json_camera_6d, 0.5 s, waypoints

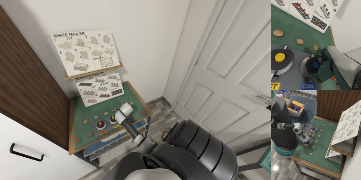R -90 206 812, -1 75 66, -15 -66 74, 34, tips 15 12 124, 15 80 125, 7 43 71, -10 40 63, -21 39 57. Base. Head -43 42. Camera 753, 0 -74 -67
{"arm": {"position": [-0.090, 0.206, 0.812], "rotation": [-0.989, 0.092, -0.116, -0.148, -0.658, 0.738], "gripper": 0.034, "thumb": [0.015, 0.012, 0.124], "index": [0.015, 0.080, 0.125], "middle": [0.007, 0.043, 0.071], "ring": [-0.010, 0.040, 0.063], "little": [-0.021, 0.039, 0.057]}, "base": [0.000, 0.000, 0.000], "head": [-0.749, 0.732]}

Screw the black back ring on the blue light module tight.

{"arm": {"position": [-0.089, 0.206, 0.813], "rotation": [-0.860, -0.340, 0.381, 0.511, -0.574, 0.640], "gripper": 0.020, "thumb": [0.016, 0.028, 0.123], "index": [0.016, 0.065, 0.123], "middle": [0.007, 0.043, 0.066], "ring": [-0.010, 0.041, 0.058], "little": [-0.021, 0.039, 0.053]}, "base": [0.000, 0.000, 0.000], "head": [-0.748, 0.732]}
